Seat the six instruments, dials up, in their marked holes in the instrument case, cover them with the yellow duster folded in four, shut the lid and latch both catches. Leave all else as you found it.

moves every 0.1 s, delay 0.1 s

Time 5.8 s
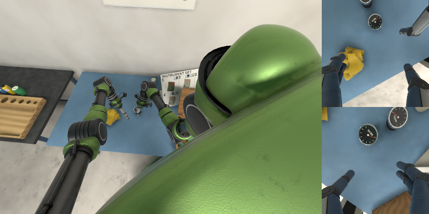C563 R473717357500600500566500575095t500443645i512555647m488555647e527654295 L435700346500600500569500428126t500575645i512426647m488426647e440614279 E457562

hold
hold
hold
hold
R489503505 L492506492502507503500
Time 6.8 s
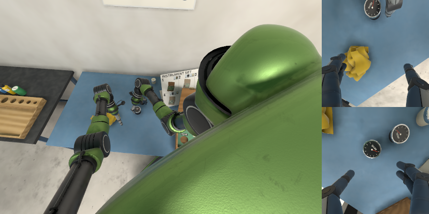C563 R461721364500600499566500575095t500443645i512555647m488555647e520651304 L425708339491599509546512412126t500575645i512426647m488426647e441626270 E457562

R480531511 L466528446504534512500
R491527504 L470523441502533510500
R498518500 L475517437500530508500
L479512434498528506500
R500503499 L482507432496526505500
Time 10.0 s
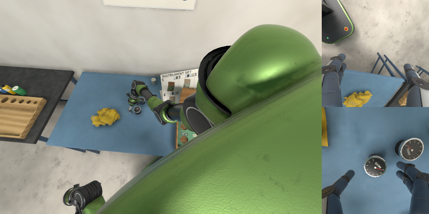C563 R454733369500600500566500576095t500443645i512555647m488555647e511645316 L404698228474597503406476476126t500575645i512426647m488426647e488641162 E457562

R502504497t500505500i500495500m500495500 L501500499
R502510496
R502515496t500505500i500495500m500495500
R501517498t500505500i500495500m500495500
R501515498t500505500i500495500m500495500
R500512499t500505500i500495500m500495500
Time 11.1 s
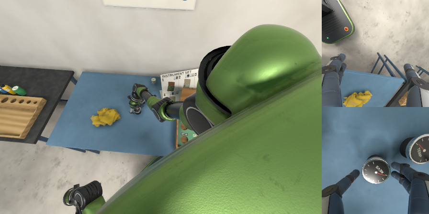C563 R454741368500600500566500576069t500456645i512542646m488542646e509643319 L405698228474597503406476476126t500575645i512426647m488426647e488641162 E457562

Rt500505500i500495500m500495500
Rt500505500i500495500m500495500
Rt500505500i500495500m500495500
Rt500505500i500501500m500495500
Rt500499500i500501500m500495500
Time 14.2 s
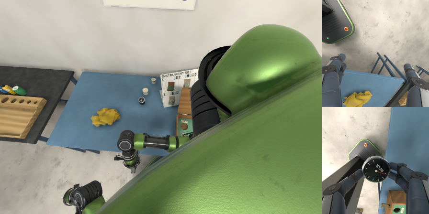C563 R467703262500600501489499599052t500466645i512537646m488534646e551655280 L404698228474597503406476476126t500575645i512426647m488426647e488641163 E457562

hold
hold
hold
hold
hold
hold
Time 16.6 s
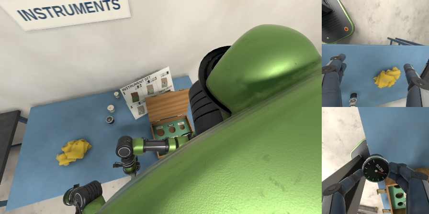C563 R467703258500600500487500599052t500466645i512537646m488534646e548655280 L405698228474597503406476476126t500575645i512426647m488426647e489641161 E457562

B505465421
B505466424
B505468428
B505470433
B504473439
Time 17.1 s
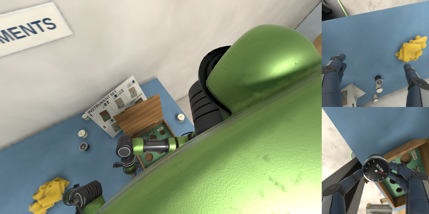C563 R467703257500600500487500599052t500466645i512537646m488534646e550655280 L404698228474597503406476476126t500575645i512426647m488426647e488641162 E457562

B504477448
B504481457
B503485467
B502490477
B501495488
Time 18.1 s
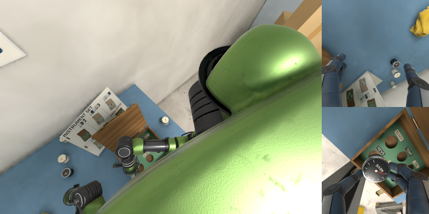C563 R467703258500600501487499599052t500466645i512537646m488534646e550655281 L404698228474597503406476476126t500575645i512426647m488426647e488641163 E457562

R501501501
R501509501
R501520502
R501533502
R501541503
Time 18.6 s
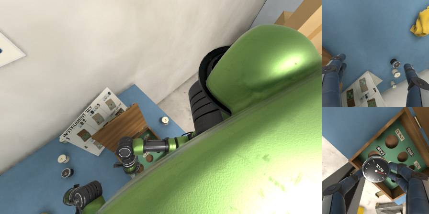C563 R467708258500600500487500599052t500466645i512537646m488534646e550655280 L404698228474597503406476476126t500575645i512426647m488426647e488641163 E457562

R502541503t500526493i500475494
R502536502
R501528501499499501500
R501521500
R500513500
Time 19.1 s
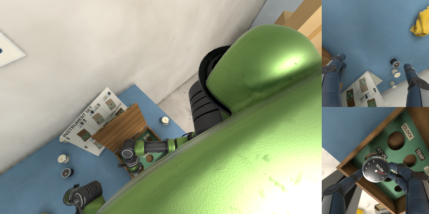C563 R467723259500600500486500599052t500466645i512537646m488534646e550655280 L404698228474597503406476476126t500575645i512426647m488426647e488641163 E457562

R500506500500500500500
R500502500
hold
hold
hold
R504506496
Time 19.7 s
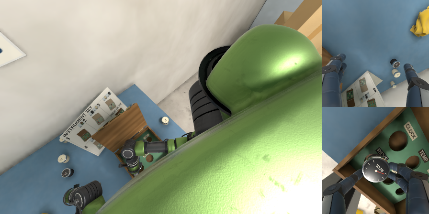C563 R467724259500600500486500599052t500466645i512537646m488534646e550655280 L404698228474597503406476476126t500575645i512426647m488426647e488641163 E457562

R507513492
R507518492
R504518495
R502517498
R501515500
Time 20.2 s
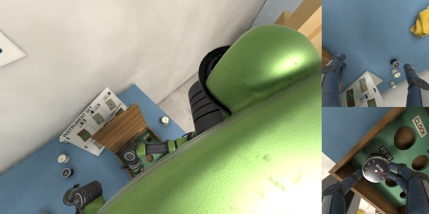C563 R469731257500600500486500599052t500466645i512537646m488534646e550655281 L404698228474597503406476476126t500575645i512426647m488426647e488641163 E457562

R500514500
R500514500
R500513500
R501512500
R500510500
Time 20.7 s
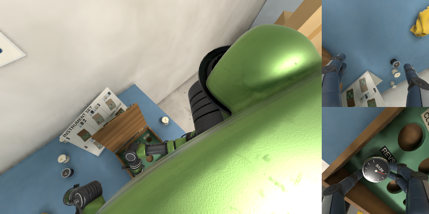C563 R469737257500600500486500599052t500466645i512537646m488534646e549656281 L404698228474597503406476476126t500575645i512426647m488426647e488641163 E457562

R501508500
hold
hold
hold
R501505500t500520496i500482497m500483497 L489504506500502499500t500496500i500504500m500504500
Rt500507499i500494499m500494499 L477508513500504498500t500488500i500512500m500512500
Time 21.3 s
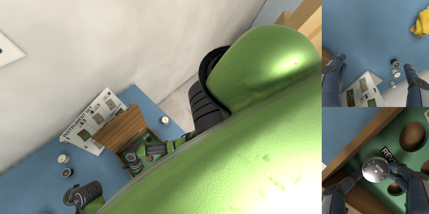C563 R469738257500600500486500599052t500466645i512537646m488533646e548656281 L404698228474597503406476476126t500575645i512426647m488426647e487641163 E457562

Rt500499500i500501500m500501500 L463512522499506496500t500488500i500512500m500512500
Rt500498500i500502500m500502500 L453515528499507495500t500489500i500511500m500511500
Rt500497500i500502500m500503500 L447517532499509495500t500489500i500511500m500511500
Rt500496500i500503500m500504500 L444518532499509495500t500497500i500502500m500502500
Rt500486500i500512500m500515500 L444518532499509495500t500487501i500509501m500509501
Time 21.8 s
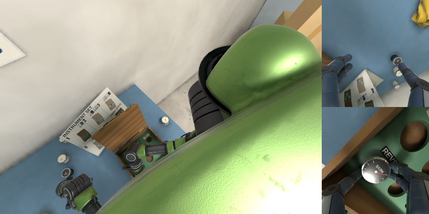C563 R469739256500600500486500599058t500463645i512539646m488535646e548656280 L388704238481598504403481485098t500558646i512443647m488443647e479652184 E457562

R500500500t500485500i500518500m500520500 L444518532499509495500t500497500i500503500m500503500
R501496500i500519500m500521500 L445518532499509495500t500490500i500508500m500508500
R501490501t500495500i500514499m500516499 L445517532498509495500t500502499i500500499m500500499
R501479500i500500501m500504500 L445517532498509496500t500494500i500504500m500504500
R501469500i500494501m500496501 L445517533498509496500t500504500i500498500m500498500
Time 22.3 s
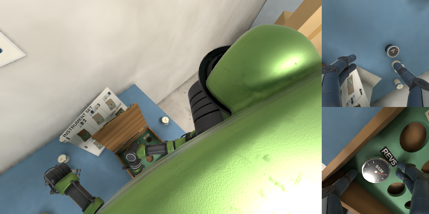C563 R469738256500600500486500599092t500448645i512558646m488556646e549656280 L368711250488599504401489497084t500550646i512449647m488449647e463656199 E457562

R501458500i500492501m500493501 L446518532498509496500t500503500
R501452500 L446517532498510495500
R501454500 L446517532498509495500
R501461499 L447518531499509496500
R501475499 L456525527499507497500
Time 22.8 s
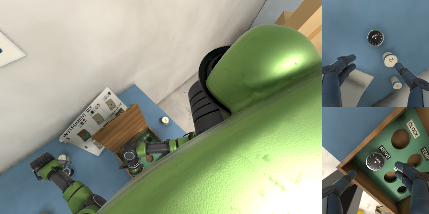C563 R469722257500600500486500599087t500448645i512552647m488552647e552655281 L345719263496600501401496511089t500554646i512448647m488448647e437654215 E457562

L468531520499506498500
L482532511
L493527504
L499518501
hold
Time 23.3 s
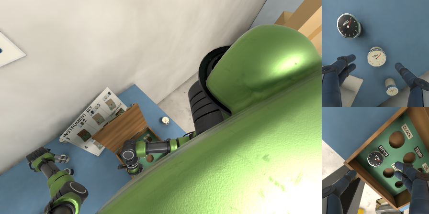C563 R469715256500600500486500599087t500448645i512551647m488552647e553655280 L332732270500600500402500518089t500554646i512448647m488448647e418645226 E457562

L501503500
hold
hold
hold
hold
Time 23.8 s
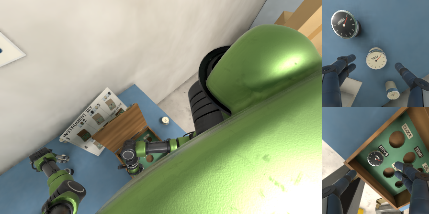C563 R469716256500600500486500599087t500448645i512551647m488552647e553655280 L331734271500600500402500518089t500554646i512448647m488448647e418644227 E457562

hold
hold
R502499499 L502498500
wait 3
L500504501t500497500i500503500m500503500
L500509501i500504500m500504500
L500514501t500496500
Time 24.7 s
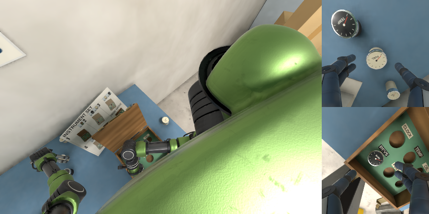C563 R469715256500600500486500599087t500448645i512551647m488552647e553655281 L331735271500600500402500518086t500552646i512449647m488449647e417644227 E457562

L501516501t500496500i500504500m500504500
L501515501t500496500i500504500m500504500
L501512500t500496500i500504500m500504500
Lt500496500i500504500m500504500
Lt500496500i500504500m500504500
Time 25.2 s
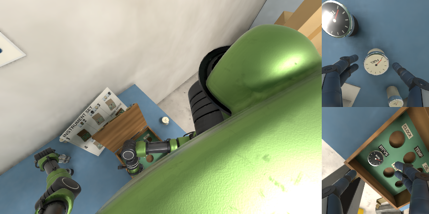C563 R470715256500600500486500599087t500448645i512551647m488552647e553655280 L331741271500600500402500518075t500547646i512455647m488455647e413641230 E457562

Lt500496500i500504500m500504500
Lt500496500i500504500m500504500
Lt500496500i500505500m500505500
Lt500496500i500505500m500505500
Lt500495500i500505500m500505500
Lt500495500i500505500m500505500
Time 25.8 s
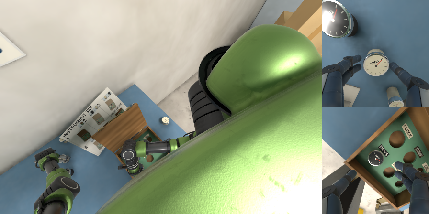C563 R470715256500600500486500599087t500448645i512551647m488552647e553655281 L331741271500600500402500518061t500540646i512462647m488462647e413641230 E457562

Lt500495500i500505500m500505500
Lt500495500i500505500m500505500
Lt500500499i500506500m500506500
Li500506500m500506500
Li500501500m500506500
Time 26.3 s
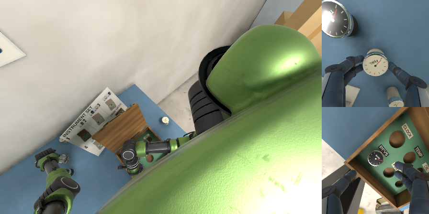C563 R470715256500600500486500599087t500448645i512551647m488552647e553655281 L331741271500600500402500518052t500536646i512467647m488468647e413641230 E457562

Lm500506499
Li500502499m500501499
Lt500488499i500510498m500508498
Lt500477495i500518496m500515496
Lt500471492i500522494m500521494
hold
Lt500473492i500523493m500523493
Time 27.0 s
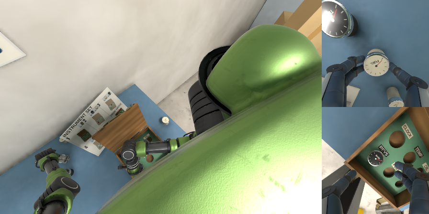C563 R470715256500600500486500599087t500448645i512551647m488552647e553655281 L331741271500600500402500518047t500535645i512470647m488472647e413641230 E457562

R502499501501499501500 L501497500
R507497504503492502500 L501490500
R513494509506484504500 L501480500
R522492517510473507500 L503462499
R530490526512466509500 L507447498500501500500
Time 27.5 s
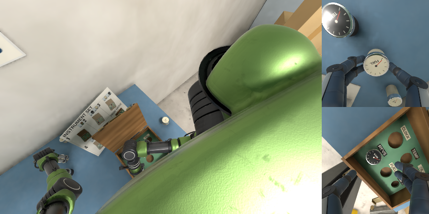C563 R473714259496600505471494596086t500448645i512551647m488551647e557654281 L332736271500600500402500518047t500535645i512470647m488472647e417644227 E457562

R538490535514461510500 L524446494500503499500
R543491543514460510500 L543454490500506499500
R545493549514460509500 L558465487500509500500
R545494553513461508500 L566472486499512501500
R543495555512462505500 L569477485498513503500
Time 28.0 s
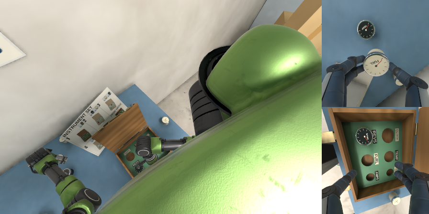C563 R488711277475596515428471563086t500448645i512551647m488551647e576648279 L347718268499600500404499527047t500535645i512470647m488472647e437653216 E457562

R541495556512461502500 L570479486497514504500
R537494555512460498500 L570481487497515504500
R533492553513459494500 L570481488497516505500
R527491549512458489500 L571482489497517505500
R522490545512458486500 L571483490497518505500
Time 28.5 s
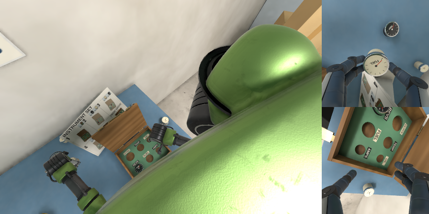C563 R500708298467594513407466515086t500448645i512551647m488551647e582643263 L372710264493600497411495545047t500535645i512470647m488472647e456656204 E457562

R516489541512458484500 L571484491497518504500
R513488537512459483500 L571485493497519504500
R510488535512459483500 L572487495498520503500
R509488533511459483500 L573488496499520502500
R508488532511459483500 L573491498499521501500
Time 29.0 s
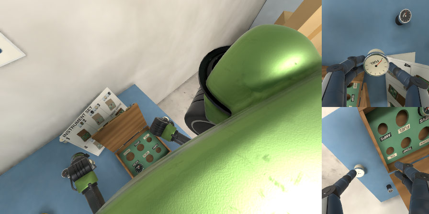C563 R507704313481598511411488455086t500448645i512551647m488551647e577644257 L401704261485599496426492567047t500535645i512470647m488472647e472653183 E457562

R508488532512459483500 L572493500499521499500
R509489534512459483500 L572497503500522498500
R510490534512459484500 L572500506501523497500
R510491531511464486500 L572504509501523495500
R509493525509471489500 L571507511501523494500
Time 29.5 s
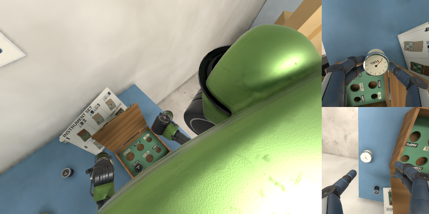C563 R512699328497598520456517412086t500448645i512551647m488551647e576643252 L434702263485599501453492588047t500535645i512470647m488472647e462646161 E457562

R505495517507482494500 L571511512501523493500
R503498509504491497500 L570515514501523493500
L570518515500523493500
L570520515499523494500
L570522515497523494500
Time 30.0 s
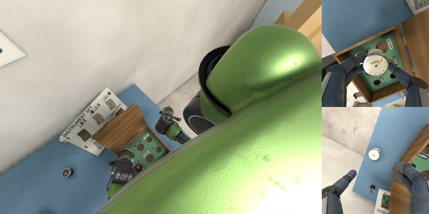C563 R513698333499597525471524407086t500448645i512551647m488551647e575642248 L460707268494600504479494598047t500535645i512470647m488472647e448647163 E457562

L568523514496522495500
L558528511496518496500
L544533508497514497500
L527533505498509498500
L513529502
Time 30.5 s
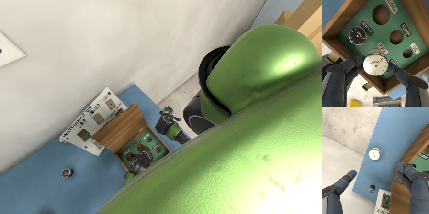C563 R513698332499597526471524407086t500448645i512551647m488551647e575642247 L484719272499600500507500600047t500535645i512470647m488472647e443652179 E457562

L505519500
L502510500
hold
hold
hold
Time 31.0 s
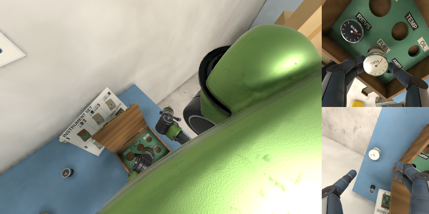C563 R513698332499597526471524407086t500448645i512551647m488551647e575642248 L485724273500600500508500600047t500535645i512470647m488472647e444653180 E457562

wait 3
R499500500 L498500500
R498500500
hold
hold
L500500499
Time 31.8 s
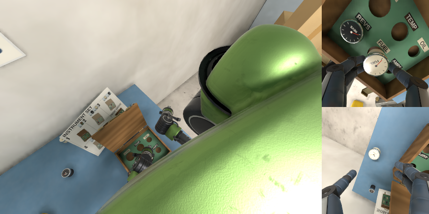C563 R513698332499597526471524407086t500448645i512551647m488551647e575642248 L485724273500600500508500600047t500535645i512470647m488472647e444653180 E457562

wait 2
L500506499
L500512498
L500517498
L500517499
L500517499
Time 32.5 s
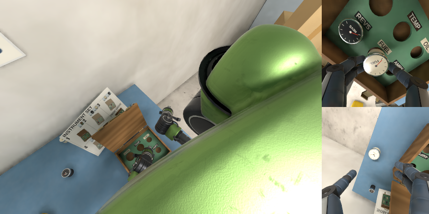C563 R513698333499597526471524407086t500448645i512551647m488551647e575642248 L485728272500600500508500600047t500535645i512470647m488472647e444653181 E457562

L500516499
L500515499
L500514500
L500513500
L500512500
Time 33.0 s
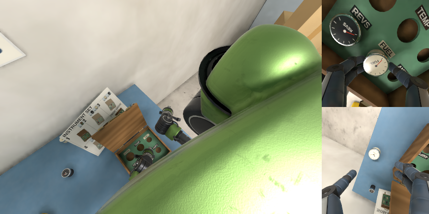C563 R513698333499597526471524407086t500448645i512551647m488551647e575642248 L485734272500600500508500600047t500535645i512470647m488472647e445653182 E457562

L500510500
L500508500
hold
hold
hold
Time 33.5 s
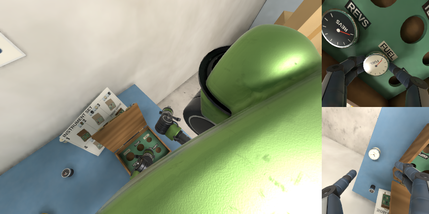C563 R513698332499597526471524407086t500448645i512551647m488551647e575642248 L485739272500600500508500600047t500535645i512470647m488472647e445654183 E457562

L500501499t500480495i500518495m500517496
Lt500493499i500506499m500506499
Lt500501500i500499500m500499500
Lt500502500i500498500m500498500
Lt500503500i500496500m500496500
Lt500503500i500496500m500496500
Lt500512500i500485500m500482500
Lt500518500i500474499m500472499
Lt500513500i500472498m500470498
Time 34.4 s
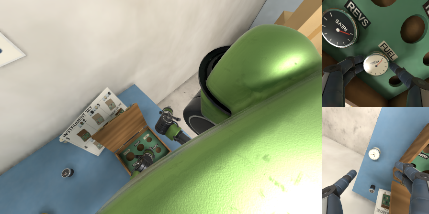C563 R513698332499597526471524407086t500448645i512551647m488551647e575642248 L485739272500600500508500600073t500548645i512457647m488458647e445654183 E457562

Li500477497m500475497
Lt500501500i500494499m500487497
Li500505501m500503501
L500498500i500509502m500510502
L500493500
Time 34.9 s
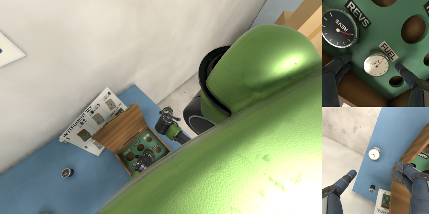C563 R513698333499597526471524407086t500448645i512551647m488551647e575642248 L485739272500600500508500600097t500554645i512441645m488438645e445654183 E457562

L500485500m500507501
L500470500
L499456500500499500500i500501500
L492445498500497501500
L482444494500494501500
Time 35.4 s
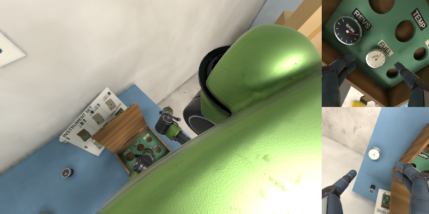C563 R513698332499597526471524407086t500448645i512551647m488551647e575642248 L484726272500600500507500600090t500554645i512447647m488447646e444653180 E457562

L464457489501489502500
L448474484502483503500
L436488481502479504500
L432495480502477505500
L431498480502477505500
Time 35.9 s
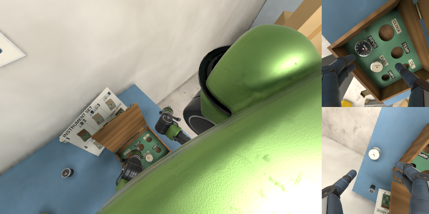C563 R513698333499597526471524407086t500448645i512551647m488551647e575642248 L464714266496600502485498599090t500554645i512447646m488447646e446648166 E457562

L431499480502476505500
L430499481502476505500
L430500481502476506500
L430501481502476506500
L429502482502475505500
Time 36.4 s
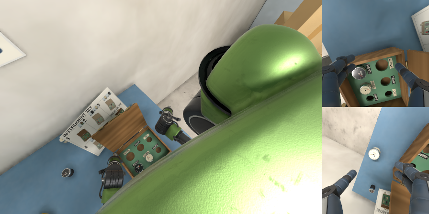C563 R513698333499597526471524407086t500448645i512551647m488551647e575642248 L436714258490599502453493588090t500554645i512447646m488447646e464644158 E457562

L428503484502475505500
L428504486502475504500
L427506489501476503500
L426508492501477501500
L426510495500478499500
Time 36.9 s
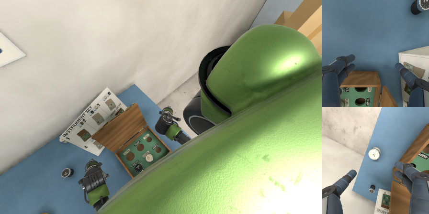C563 R513698333498597526471524407086t500448645i512551647m488551647e575642248 L407716253486599500426489567090t500554645i512447646m488447646e479649174 E457562

L426511497500480497500
L425511499500481496500
L425511500501482495500
L425510499501482495500
L426509498501482495500
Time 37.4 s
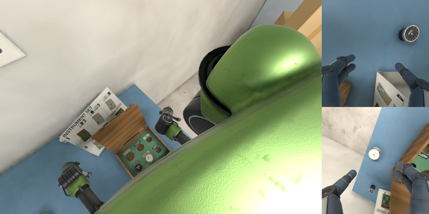C563 R513698332499597526471524407086t500448645i512551647m488551647e575642248 L380720252492600498412494546090t500554645i512447646m488447646e471655192 E457562

L427508495501482495500
L429508493502482496500
L439515492502484497500
L451522492501487498500
L470527494
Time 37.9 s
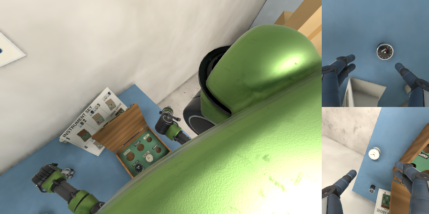C563 R513698332499597526471524407086t500448645i512551647m488551647e576642248 L350726249500600500402500522090t500554645i512447646m488447646e444655209 E457562

L486526497500496500500
L496518498
L500510499
hold
hold
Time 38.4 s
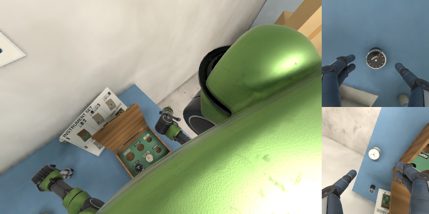C563 R513698332499597526471524407086t500448645i512551647m488551647e576642248 L346734249500600500402500518090t500554645i512447646m488447646e439654211 E457562

hold
L501499500
hold
hold
L502498500
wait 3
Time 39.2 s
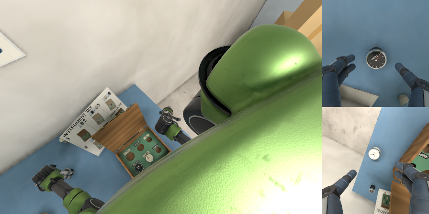C563 R513698332499597526471524407086t500448645i512551647m488551647e576642248 L346733249500600500402500518090t500554645i512447646m488447646e439654211 E457562

L500504501t500495500i500505500m500505500
L500510502t500494500m500506500
L500515502t500494500i500505500
L500517501t500494500i500505500m500506500
L500515500t500494500i500505500m500505500
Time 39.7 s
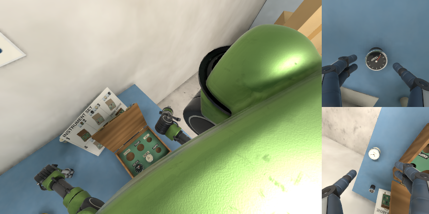C563 R513698332499597526471524407086t500448645i512551647m488551647e576642248 L346738250500600500402500518078t500548645i512452646m488453646e438654212 E457562

L500512500t500494500i500505500m500505500
Lt500494500i500505500m500505500
Lt500494500i500505500m500505500
Lt500495500i500505500m500505500
Lt500495500i500505500m500505500
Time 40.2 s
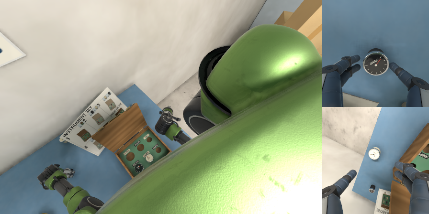C563 R513698332499597526471524407086t500448645i512551647m488551647e576642248 L346741250500600500402500518062t500539645i512459646m488460646e436654213 E457562

Lt500495500i500505500m500505500
Lt500495500i500505500m500505500
Lt500499500i500505500m500505500
Lt500501500i500505500m500505500
Li500505500m500505500
